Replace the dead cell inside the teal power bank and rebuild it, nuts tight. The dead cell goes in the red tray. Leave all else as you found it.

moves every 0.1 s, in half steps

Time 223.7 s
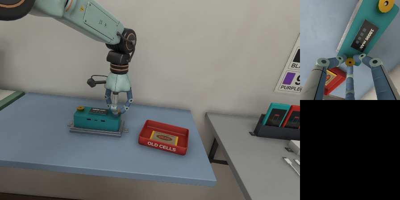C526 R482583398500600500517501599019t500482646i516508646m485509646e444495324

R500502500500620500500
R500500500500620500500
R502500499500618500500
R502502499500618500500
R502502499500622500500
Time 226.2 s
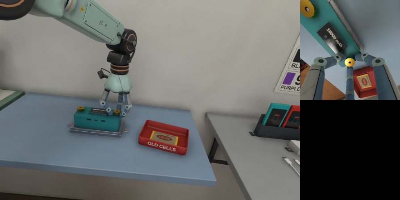C526 R482583397500600500585500552031t500476646i520512646m479512647e444495324

R498500501500380500500
R500500500500382500500
R498500501500382500500i500500501
R498500501500380500500
R497500499500382500500
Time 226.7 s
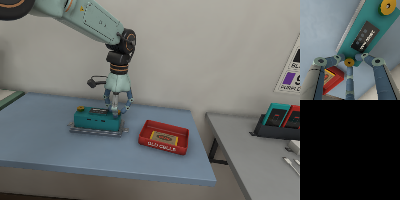C526 R482583398500600500490500599032t500476646i521512647m479512647e444495324

R499500498500382500500
R499500498500382500500
R498500501500380500500
R498500501500380500500
R499500498500382500500
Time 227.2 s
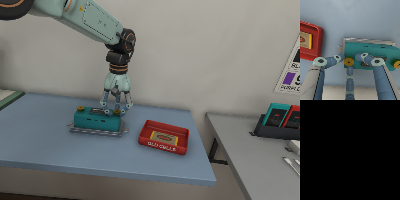C526 R482583398500600499410500545031t500476646i520512647m479512647e444495324

R501500497500382500500
R501500497502380499500t500505500i495497500m505497500
R502500499502380499500
R502500499500390500500t500505500i495497500m505497500
R499500498500432500500t500502499i497499498m503499498
